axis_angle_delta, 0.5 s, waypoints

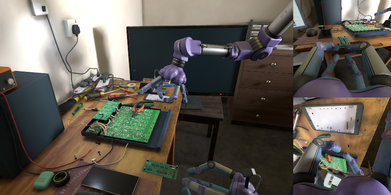R 586 -405 42, 41 11 -91, -26 96 0, 17, tips 0 -19 163, 146 0 158, 0 18 162, -143 0 160. L 621 48 9, 75 -66 -9, -42 -57 71, 34, tips 0 26 179, 26 0 178, 0 -27 179, -26 0 178. Camera 805 399 506, -15 -87 -48, -98 18 -3

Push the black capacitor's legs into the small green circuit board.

right position: 0.4 -0.2 -0.2; rotation: 0.02 0.00 -1.00 11.6; gripper: 1.7; thumb: 0.0 0.0 0.0; index: 0.0 0.0 0.0; middle: 0.0 0.0 0.0; ring: -0.4 0.0 -0.4
left position: 3.3 -4.3 -0.7; rotation: -0.60 -0.78 0.16 1.1; gripper: 3.3; thumb: 0.0 0.1 0.0; index: 0.0 0.0 0.0; middle: 0.0 0.0 -0.1; ring: 0.0 0.0 0.0
